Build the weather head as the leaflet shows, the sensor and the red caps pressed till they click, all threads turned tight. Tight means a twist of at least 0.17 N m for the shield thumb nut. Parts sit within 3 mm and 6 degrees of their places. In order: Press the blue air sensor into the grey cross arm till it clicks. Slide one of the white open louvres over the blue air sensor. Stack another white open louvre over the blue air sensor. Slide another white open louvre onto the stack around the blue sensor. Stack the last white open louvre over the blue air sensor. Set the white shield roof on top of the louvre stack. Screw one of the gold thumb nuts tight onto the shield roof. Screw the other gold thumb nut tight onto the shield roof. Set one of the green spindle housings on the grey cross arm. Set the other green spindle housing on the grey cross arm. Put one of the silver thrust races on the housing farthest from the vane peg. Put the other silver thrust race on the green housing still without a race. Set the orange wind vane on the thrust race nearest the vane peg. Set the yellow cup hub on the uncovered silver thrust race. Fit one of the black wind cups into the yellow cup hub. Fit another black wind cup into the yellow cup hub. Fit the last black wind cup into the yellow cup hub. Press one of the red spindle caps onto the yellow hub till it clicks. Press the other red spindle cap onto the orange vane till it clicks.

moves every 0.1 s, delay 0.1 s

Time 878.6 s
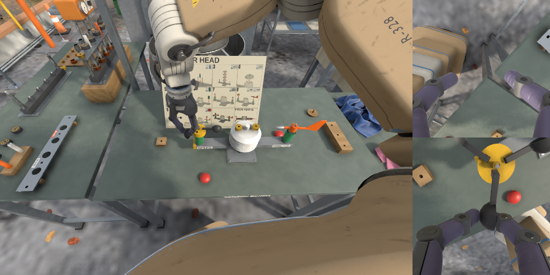C554 R483602331499600496588499453000t500492645i500507646e533506318 L379585261500600500432500573056t500537646i500464646e372505210

R502505495495501503500
R501505497497501502500
R501505498
R501504499
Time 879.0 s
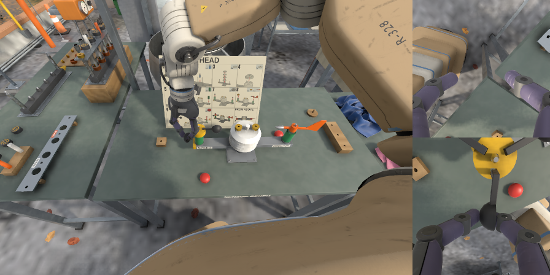C554 R483605329495599490587500452000t500492645i500507646e536509321 L379585261500600500432500573056t500537646i500464646e371505209

R501503499
hold
R502499499
R503499499
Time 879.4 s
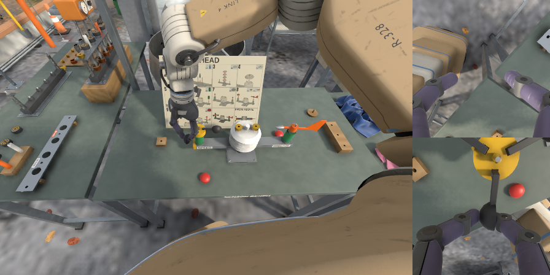C554 R483606329495599490587500451000t500492645i500507646e536510321 L379585261500600500432500573056t500537646i500464646e371505209

hold
R503499500
R502500500
R501500500
